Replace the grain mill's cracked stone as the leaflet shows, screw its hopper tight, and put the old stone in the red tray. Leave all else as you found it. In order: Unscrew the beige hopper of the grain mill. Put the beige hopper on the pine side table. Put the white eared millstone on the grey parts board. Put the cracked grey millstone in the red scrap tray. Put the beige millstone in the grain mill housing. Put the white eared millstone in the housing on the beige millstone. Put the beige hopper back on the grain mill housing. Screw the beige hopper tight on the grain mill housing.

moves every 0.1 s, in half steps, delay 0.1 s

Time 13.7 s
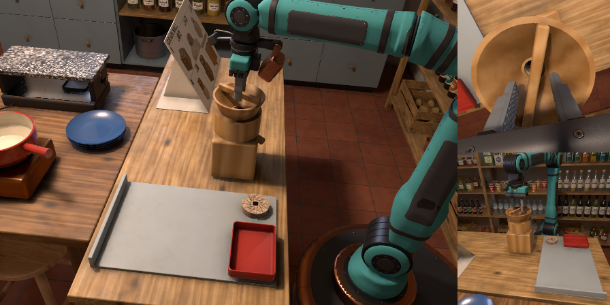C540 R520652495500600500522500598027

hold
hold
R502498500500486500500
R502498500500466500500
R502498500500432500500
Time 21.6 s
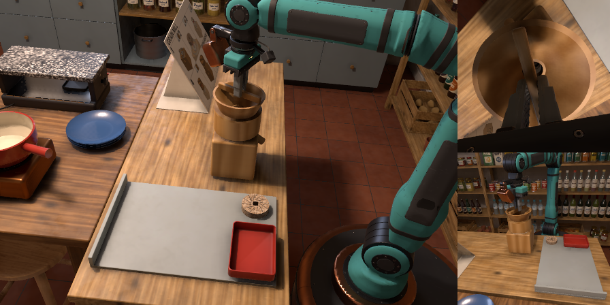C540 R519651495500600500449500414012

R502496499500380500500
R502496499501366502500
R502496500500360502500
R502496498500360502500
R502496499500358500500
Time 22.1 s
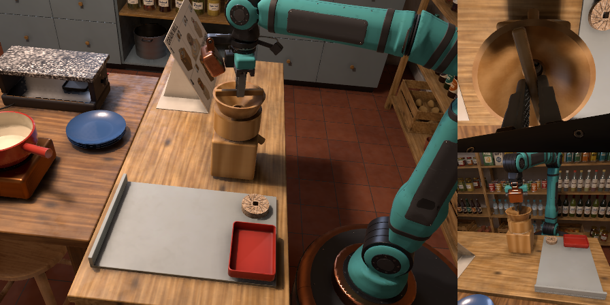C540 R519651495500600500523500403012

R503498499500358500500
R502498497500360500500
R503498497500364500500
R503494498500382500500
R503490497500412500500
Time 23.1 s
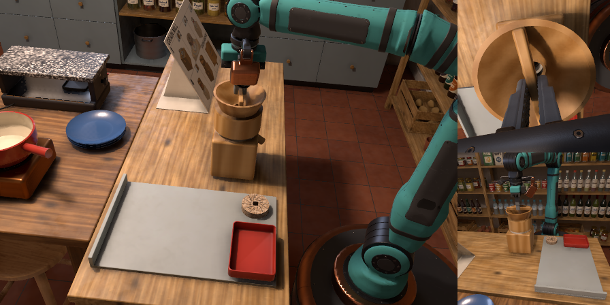C540 R520649495500600500600500503012

hold
R502478498
R502454498
R498412500498504500500
R492378504498512500500
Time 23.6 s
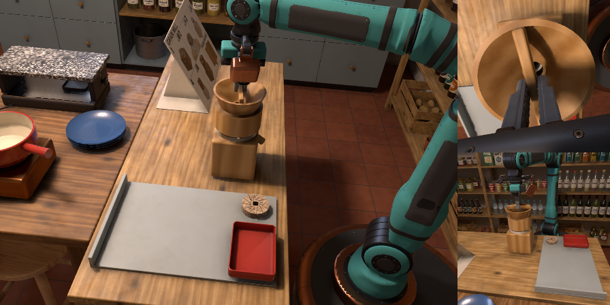C540 R520646495500600500600500503012

R474360511500536500500
R452366521500566500500
R427406530500598500500
R408454537500622500500
R397500541500636500500
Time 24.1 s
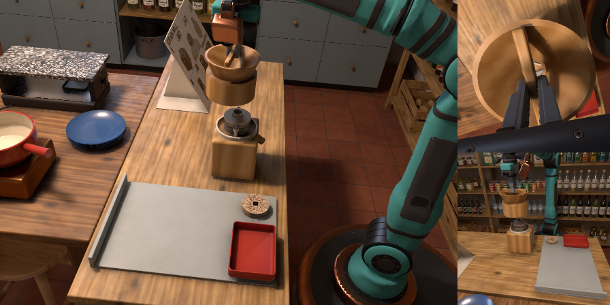C540 R511623498500600500594500467012

R393528544500640500500
R392550545500642500500
R392566544500640500500
R400586541502632501500
R411602536502620501500
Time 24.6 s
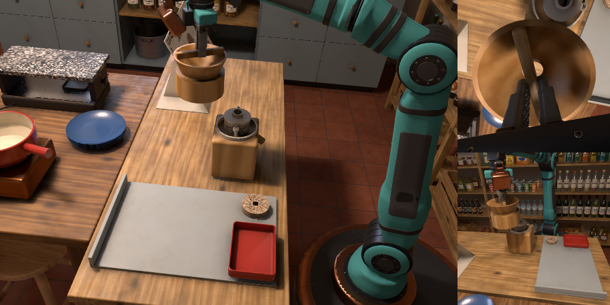C540 R490630507500600499528499404012

R430614527502596500500
R447620521500572500500
R465622514500550500500
R477618509500534500500
R485612506501522502500
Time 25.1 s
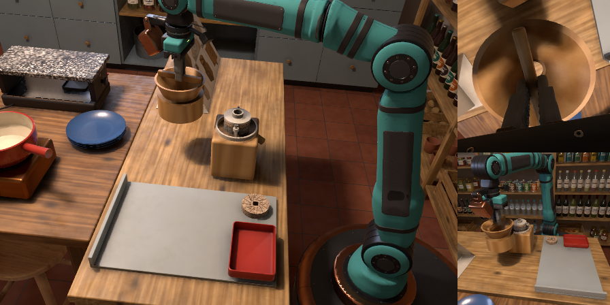C540 R477653512501600499470500404012

R491606503501514502500
R494602502501510502500
R498596501
R500592500
R502586499
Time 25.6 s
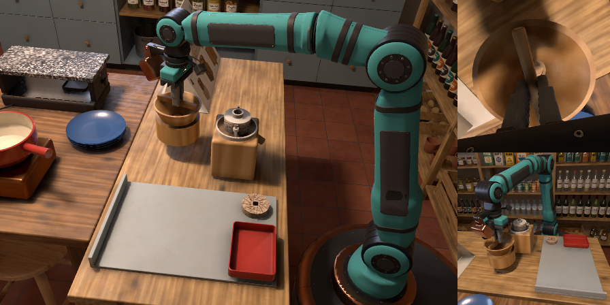C540 R475672513500600500462500408012

R501572497
R501556497
R502532499
hold
hold
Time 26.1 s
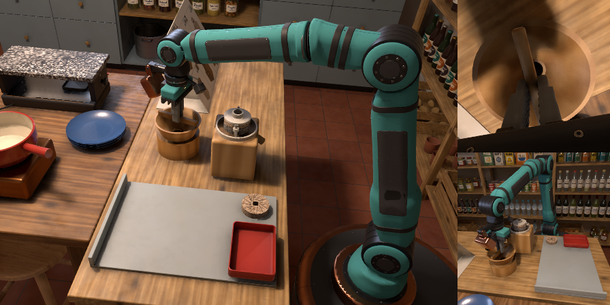C540 R475687513500600500462500408012

hold
R502500499500500500540
R502500499500500500540
R502500499500500500540
R502498499500500500540
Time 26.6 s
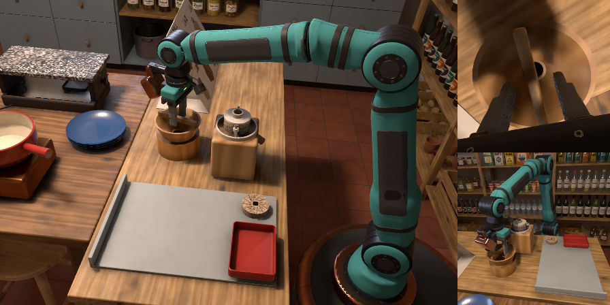C540 R475688513500600500462500408052

hold
hold
R502494499
R502480499
R504458498502502499500
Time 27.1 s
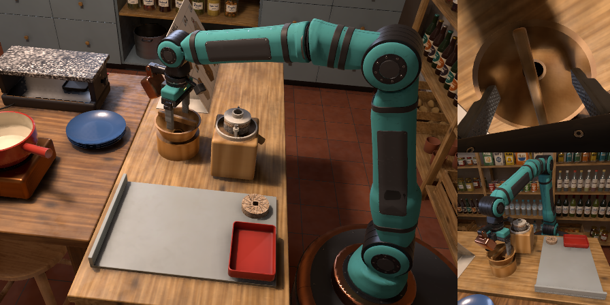C540 R475687513500600500462500408088

R513420495505506502500
R526390489510514504500
R556378478520528511500
R585384469532544518500
R613404458540556527500
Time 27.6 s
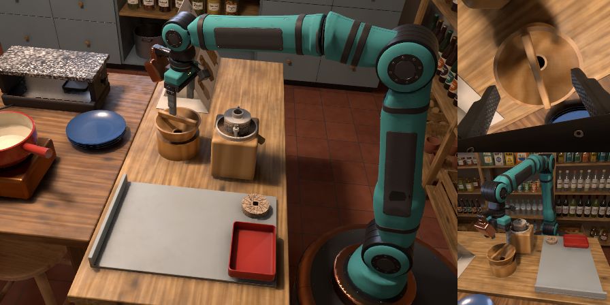C540 R480671512497600506453504412088

R629424451545564534500
R637442449546568541500
R638452449546566545500
R625462453541560544500
R607468459534550541500
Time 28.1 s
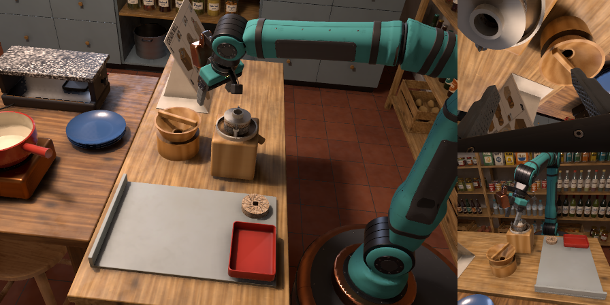C540 R505657502484590540419510443088

R580476471523536534500
R556482480514524524500
R532490489
R516494494504506506500
hold
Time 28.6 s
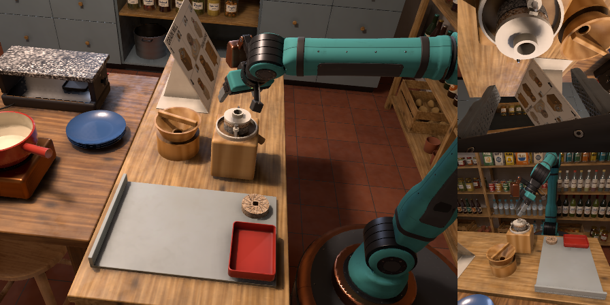C540 R518654497477580556408500462088

hold
hold
hold
R503512499500500500464
R503528499
R503550499
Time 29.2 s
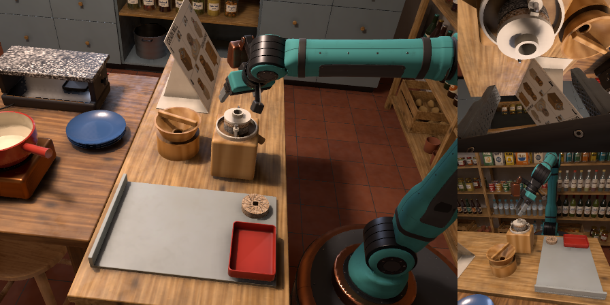C540 R519654497477579556407500462082

R502560501
R503558499
R503546499
R503528499
hold
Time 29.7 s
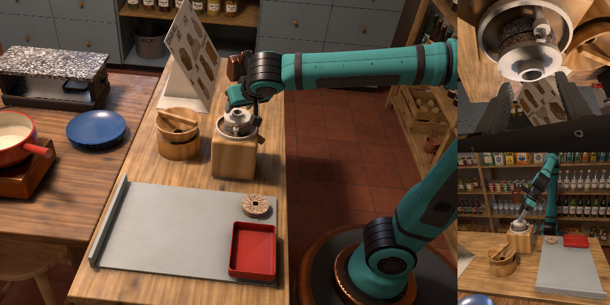C540 R519664497477579556407500462052

hold
hold
hold
R503498499500500500460
R503498499500500500460
R503498499500500500460
